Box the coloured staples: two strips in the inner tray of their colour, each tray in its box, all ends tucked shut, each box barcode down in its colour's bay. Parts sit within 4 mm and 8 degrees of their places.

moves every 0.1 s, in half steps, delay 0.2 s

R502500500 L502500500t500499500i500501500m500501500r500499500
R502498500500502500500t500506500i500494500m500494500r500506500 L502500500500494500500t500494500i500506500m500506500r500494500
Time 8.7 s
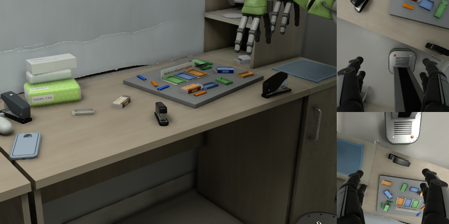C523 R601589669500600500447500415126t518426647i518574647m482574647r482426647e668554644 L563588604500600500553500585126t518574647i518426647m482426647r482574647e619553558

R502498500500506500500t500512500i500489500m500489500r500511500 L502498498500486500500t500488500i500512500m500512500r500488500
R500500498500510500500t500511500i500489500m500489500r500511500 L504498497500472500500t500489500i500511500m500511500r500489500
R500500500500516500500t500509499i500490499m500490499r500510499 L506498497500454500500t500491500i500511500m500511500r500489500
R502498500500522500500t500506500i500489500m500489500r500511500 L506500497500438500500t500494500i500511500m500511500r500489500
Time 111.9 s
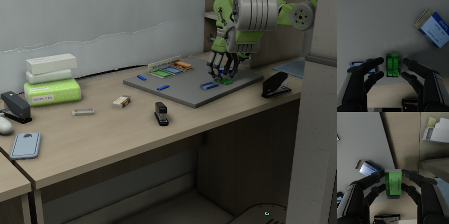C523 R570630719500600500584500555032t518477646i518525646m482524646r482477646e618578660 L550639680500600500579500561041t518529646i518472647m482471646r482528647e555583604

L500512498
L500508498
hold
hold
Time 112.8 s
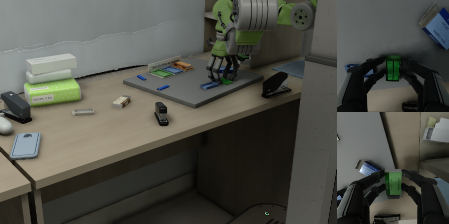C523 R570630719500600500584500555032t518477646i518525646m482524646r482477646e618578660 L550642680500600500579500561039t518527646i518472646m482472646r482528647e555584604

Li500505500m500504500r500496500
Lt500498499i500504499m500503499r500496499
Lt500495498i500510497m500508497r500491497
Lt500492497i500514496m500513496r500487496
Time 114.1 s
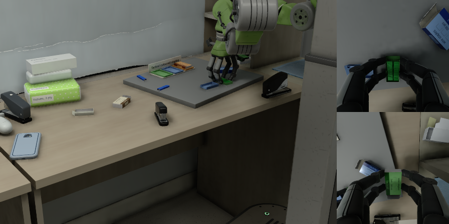C523 R570630719500600500584500555032t518477646i518525646m482524646r482477646e618578660 L550642680500600500579500561029t518522646i518477646m482478646r482522646e555584604

L491472495500488500500
R499498496500502500500 L481466493500474500500
R493496491500510498500 L466464491500452500500
R481494483500520498500 L454464487498434500500
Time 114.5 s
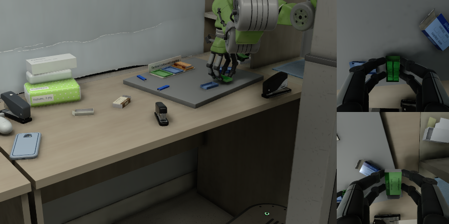C523 R570630719500600500584500555032t518477646i518525646m482524646r482477646e618578660 L549638680500600500575500566029t518522646i518477646m482478646r482522646e554583604

R461492471498536498500 L443464484498420498500
R445490458498554500500 L439466483500412498500
R433486447498568500500 L437466481500408500500
R427484442496574501500 L437466481498408500500
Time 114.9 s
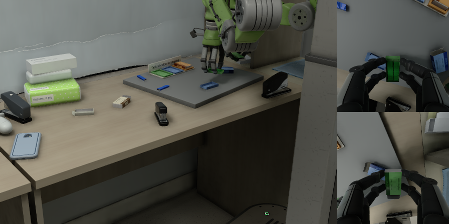C523 R564628715501600499593500537032t518477646i518525646m482524646r482477646e617578661 L539630677501600500534500594028t518522646i518477646m482478646r482522646e552582603

R427484442494574501500 L437466481498408500500
R431486446494570501500 L437466483500410500500
R436486449496566501500 L443470484500418500500
R438486451496562503500 L453474485500430500500
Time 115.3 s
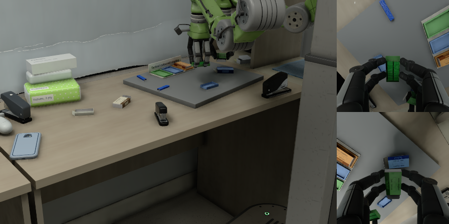C523 R548626703500600496599499484032t518477646i518525646m482524646r482477646e612580662 L525623674502600501467500594028t518522646i518477646m482478646r482522646e549581603

R445488456496558503500 L468480489498450500500e491488505
R456490462496548503500 L481488493498470500500e494484501
R470492474498534502500 L491494495500486500500e498488500
R483494484498520502500 L497498496
